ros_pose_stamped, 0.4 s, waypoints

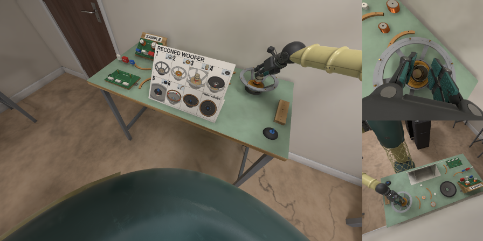R 992 48 128, 46 36 -81, 62 -79 0, 38. Base. Camera 113 39 655, 51 32 -80, 53 -85 0
pose: {position: {x: 0.9919, y: 0.0475, z: 0.1283}, orientation: {x: -0.899, y: -0.311, z: -0.291, w: 0.100}}
gripper: {position: 0.0380}
base: {forward: 0.0000, left: 0.0000, turn_left: 0.000}

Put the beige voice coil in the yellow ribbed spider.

pose: {position: {x: 0.9918, y: 0.0479, z: 0.1229}, orientation: {x: -0.899, y: -0.311, z: -0.291, w: 0.100}}
gripper: {position: 0.0303}
